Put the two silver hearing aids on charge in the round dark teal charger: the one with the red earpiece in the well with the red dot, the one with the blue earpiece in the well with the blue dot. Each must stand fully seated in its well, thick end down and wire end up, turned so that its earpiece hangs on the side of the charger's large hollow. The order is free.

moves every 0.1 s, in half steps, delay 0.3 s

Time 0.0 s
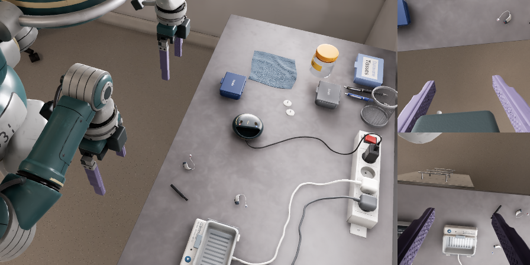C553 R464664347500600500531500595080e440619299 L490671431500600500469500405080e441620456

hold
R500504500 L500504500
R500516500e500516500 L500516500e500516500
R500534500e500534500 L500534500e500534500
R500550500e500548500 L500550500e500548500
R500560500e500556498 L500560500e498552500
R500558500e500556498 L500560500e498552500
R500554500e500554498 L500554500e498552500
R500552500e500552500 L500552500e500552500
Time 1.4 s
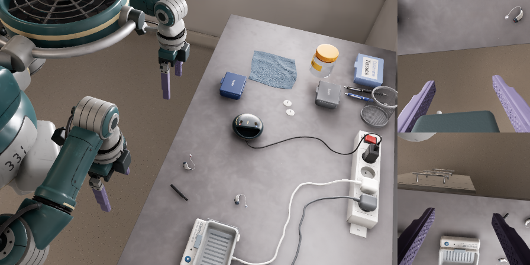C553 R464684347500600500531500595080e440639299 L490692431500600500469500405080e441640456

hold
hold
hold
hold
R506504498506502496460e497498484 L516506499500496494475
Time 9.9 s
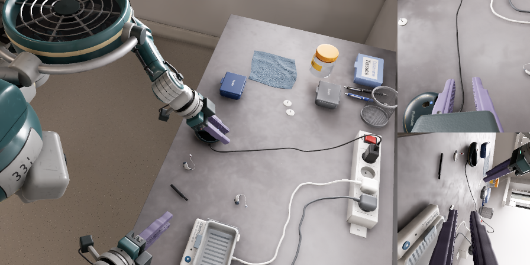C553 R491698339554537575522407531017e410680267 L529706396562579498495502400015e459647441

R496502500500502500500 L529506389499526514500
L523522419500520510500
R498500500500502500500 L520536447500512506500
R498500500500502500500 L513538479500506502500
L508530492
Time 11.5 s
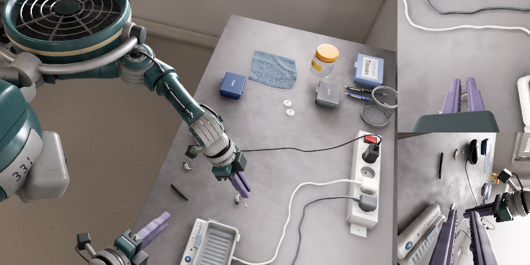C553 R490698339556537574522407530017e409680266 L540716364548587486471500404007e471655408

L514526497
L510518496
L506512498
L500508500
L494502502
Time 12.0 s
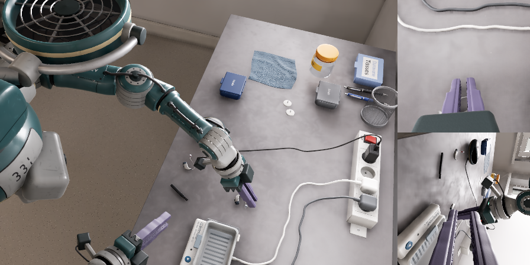C553 R490698339556537574522407530017e409680266 L545725363548587486471500404007e470660399

L482500507500500502500
L468500511502500506500
L453502514502500510500e506478546
L445502516503500512500e502476548
L441502520503500512500
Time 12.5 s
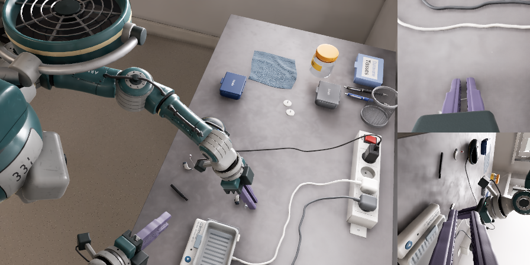C553 R490698339556537574522407530017e409680266 L543726363547587486471500404007e470660403

L437502519503500512500
L439502519503500512500
L443502516503500512500
L455500512504500510500
L470500509502500508500
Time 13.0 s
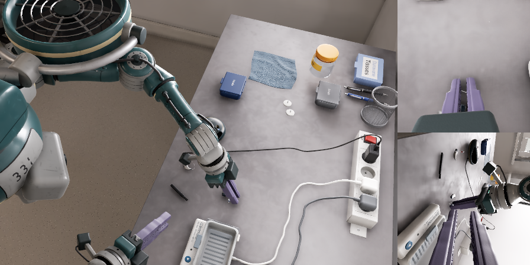C553 R490698339556537574522407530017e409680266 L531726367540591488471500404007e470655415

L486500505
hold
hold
L500492500
L498482500502502500509
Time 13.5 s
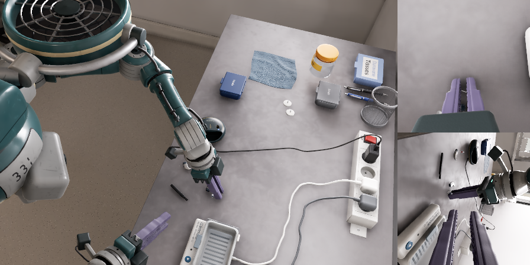C553 R490698339556537574522407530017e409680266 L523726370535593489471500404007e469654418

L498470500506514500500
L498466502510530502500
R500500498 L496472506518552505500
L494482508526574505500
R498500498 L492492510532588507500e503486486
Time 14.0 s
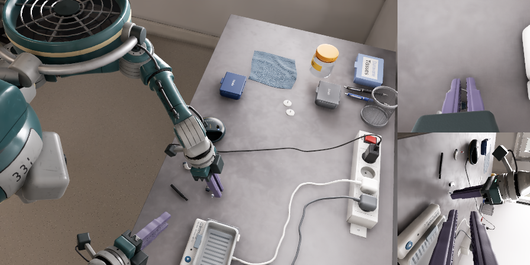C553 R490698339556537574522407530017e409680266 L522722370534594490466502406011e469652419

R498500498 L492496510532596507500e505488480
L492496510528598507500
R500500498500502500500 L492496510526600509500
L492496512522600509500
L492496512520602511500
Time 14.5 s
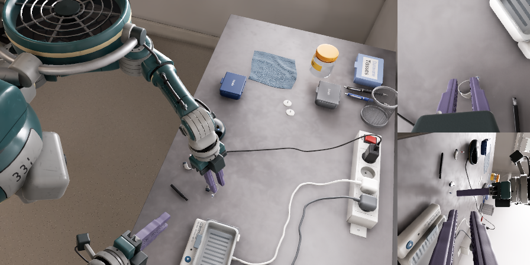C553 R490698339556537574522407530017e409680266 L521719372523597492417515446016e470649416

R500500498 L492498512518602511500
L492496510516600511500
R500500496 L492496510512598510500
L492496510509590512500e503496470
L494498510508574510500
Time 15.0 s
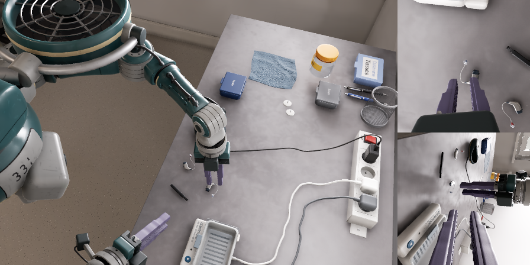C553 R490698338557537573523407530017e408680266 L519718375509599496404510526016e471650411

L498498506506550506500
L498498502502526502500
hold
L500500500500502500500
hold
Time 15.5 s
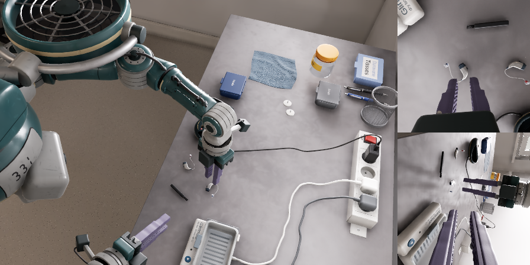C553 R490698338557537573523407530017e408680266 L517717377500600500435500576016e471650406

hold
hold
L500506502
L500512502500498500500
L498524502500496500500
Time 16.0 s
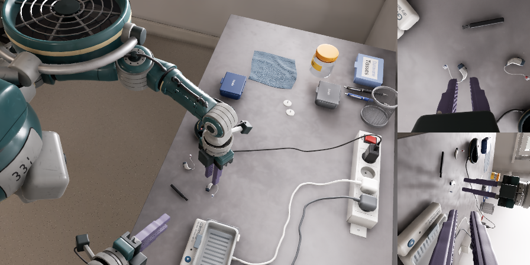C553 R490698338557537573523407530017e408680266 L517717376500600500437500577016e471650406

L498530502
L498532502500496500500
L500528502
L500524502
L500518500
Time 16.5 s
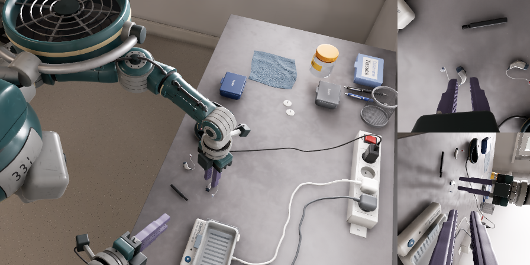C553 R490698338557537573523407530017e408680266 L517723377499600500435500576016e471653406

L500512500
L500508500
hold
L500502500
L500500500500500500495
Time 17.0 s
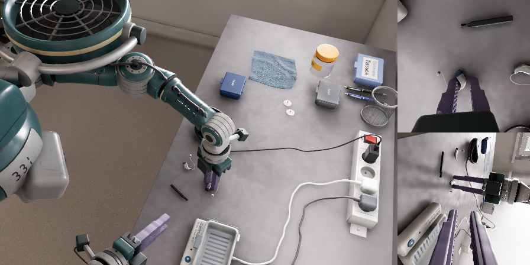C553 R490698338557537573523407530017e408680266 L517727377499600500434500575016e471655406

hold
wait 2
L500500498500500498497
hold
L502500500500500500497
L502500502500500500497
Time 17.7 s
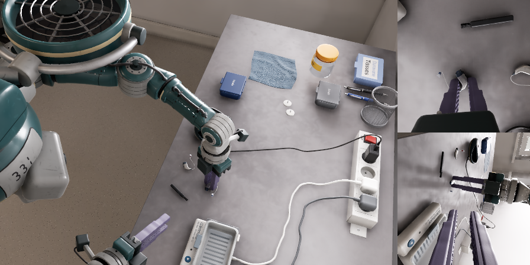C553 R490698338557537573523407530017e408680266 L517727377499600500434500575012e471655406

L500500500500500500497
hold
hold
R502502502 L500492500500500500497
R504504506 L500480500
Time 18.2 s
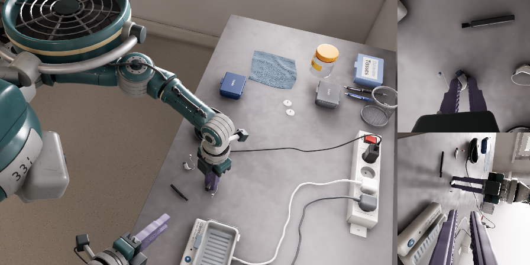C553 R490698338557537573523407530017e408680266 L517727377500600500434500575011e471655406

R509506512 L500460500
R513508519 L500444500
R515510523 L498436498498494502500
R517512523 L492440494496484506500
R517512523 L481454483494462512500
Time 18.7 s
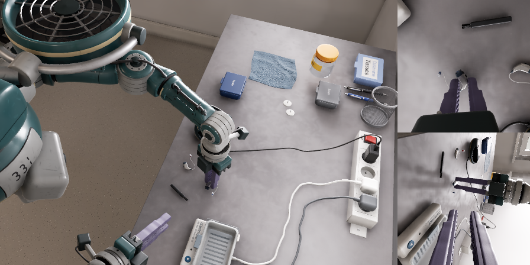C553 R491699339557538573523407530017e410680268 L517722377500600500434500575011e471652408

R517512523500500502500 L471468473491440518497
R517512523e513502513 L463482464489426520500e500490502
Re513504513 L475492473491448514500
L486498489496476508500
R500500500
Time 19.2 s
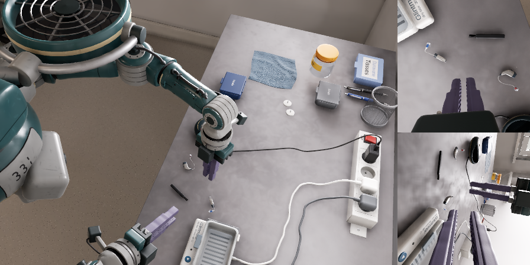C553 R495702345556538573523407530017e414682272 L513711373494600494416498555007e471648408

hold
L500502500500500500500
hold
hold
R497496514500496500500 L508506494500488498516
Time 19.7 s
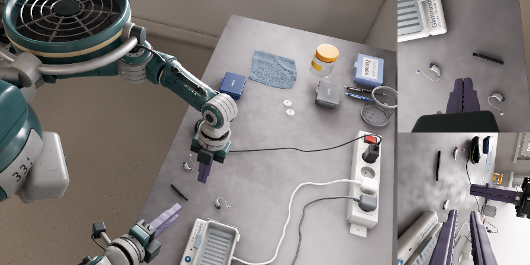C553 R496702346556538573523407530017e415682273 L511710371490599490408495540000e471647409

R495490530498490500500 L519514487500472496500
R492482556496484502500 L535526475500448492500
R491476568496480502500 L547534470500434488500
R489478566496480502500 L543530472502438488500
R492484548498484502500 L533524481502454492500
R495492526 L518512489500474496500
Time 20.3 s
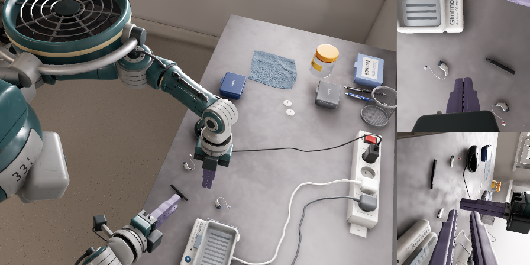C553 R495699355550540577521408533017e420681277 L516714367498599488401499512007e471650405

hold
hold
hold
hold
L500506500
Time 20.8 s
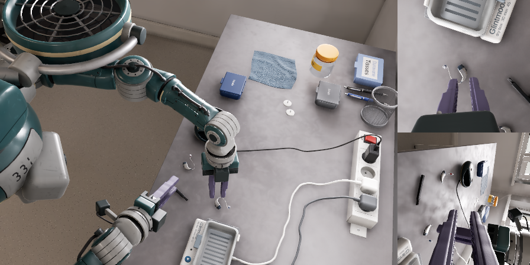C553 R494697361544541580520409536017e423679280 L521717365504599489400503491016e471652400

L500512500
L498524500500500498500
L498530498
L498532500
L500528498
L502522500
L502518500
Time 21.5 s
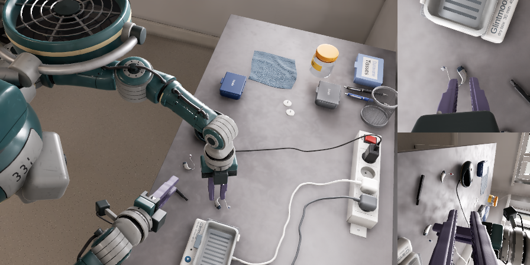C553 R494697361544541580520409536017e423679280 L520722365505599489400504491016e471654400

L502512500
L500508500
hold
hold
hold
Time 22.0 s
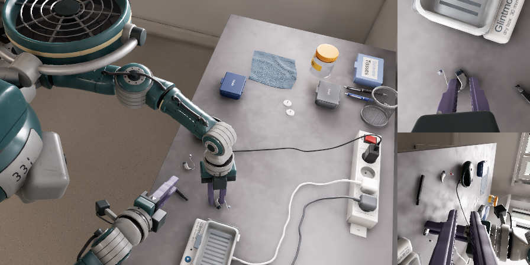C553 R494697361544541580520409536017e423679280 L521726364505599489400504491016e470657398

L500502500500500500495
hold
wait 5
L502502500500500500497
hold
L500502500500500500497
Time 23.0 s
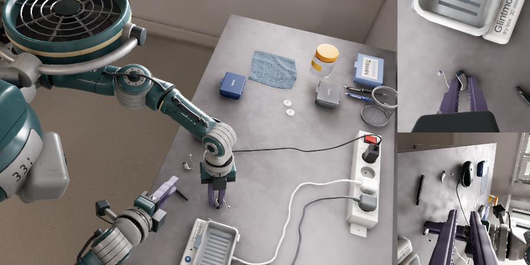C553 R494697361544541580520409536017e423679280 L520727364504599489400503491012e470657398

L500500500500500498497
L500500500500500498497
L500502500500500500497
hold
L500502500500500500497
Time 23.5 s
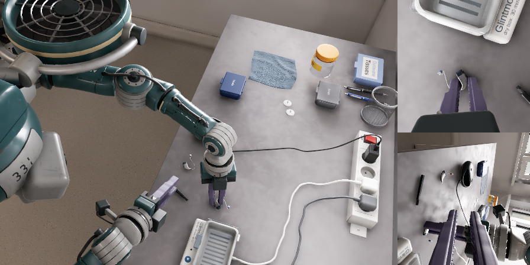C553 R494697361544541580520409536017e423679280 L521727364505599489400504491012e471657399

hold
hold
hold
R502502506 L500492500
R505506512 L500480500
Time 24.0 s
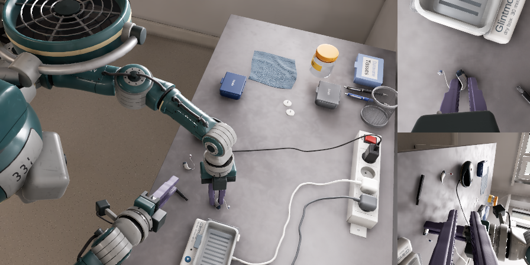C553 R494697361544541580520409536017e423679280 L521727364505599489400504491012e470657398

R509510520 L500460500
R515514529 L496444504498498502500
R519516533 L485440513494490506500e506460542
R520518537 L469446529487480513500
R518518537 L450460550479466521500
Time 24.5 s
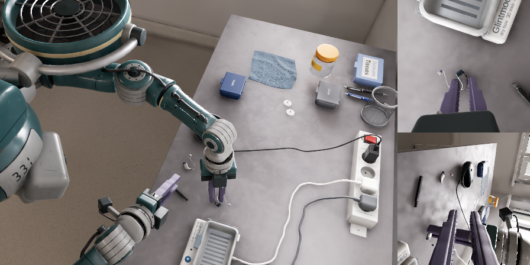C553 R495699364544541580520409536017e425680283 L520720365505599489401504490012e471653401

R518520537 L433468563471454529500
R518518537 L425474571467448531500
R517518533500500500500 L427476567469450531500
R513514525 L444482554475462525500
R509510516 L460488536481472519500
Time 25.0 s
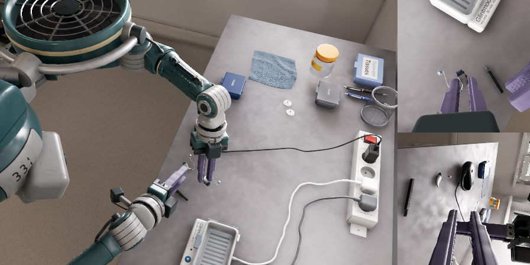C553 R500703373543541580520409536017e429681292 L509711376495596471408484464011e467649426

L479494517
hold
hold
L500500500500500502497
hold
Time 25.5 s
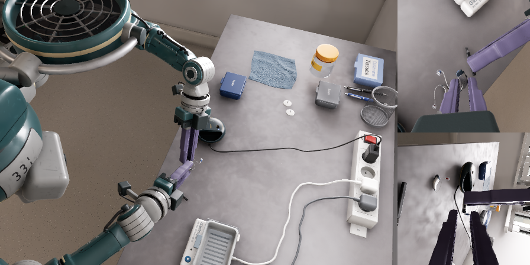C553 R502705377543541580519409536017e430681297 L500708384490590457420468450011e460650440

hold
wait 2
R502502502
R504502506
R507504512500498502500
R509506514
